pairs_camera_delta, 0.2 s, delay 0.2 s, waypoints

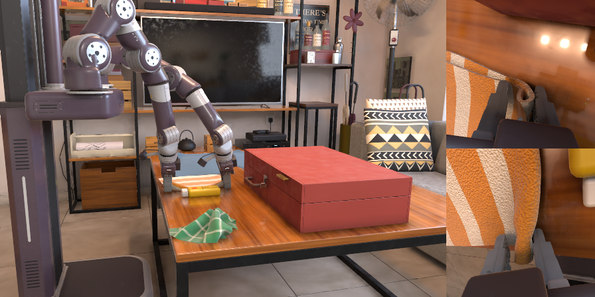R -212 140 1433, -9 84 54, 20 55 -81, 30. L 12 133 1485, 8 81 58, 22 55 -80, 30. Base. Camera 423, 0 -98 -18

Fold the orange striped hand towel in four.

R: position x=+3 y=-17 z=-12 rotation rx=-0.2 ry=+0.0 rz=+0.0 | L: position x=+1 y=-16 z=-13 rotation rx=-0.9 ry=-0.1 rz=-0.3 | base forward=+0 left=+1 turn_left=+0.0
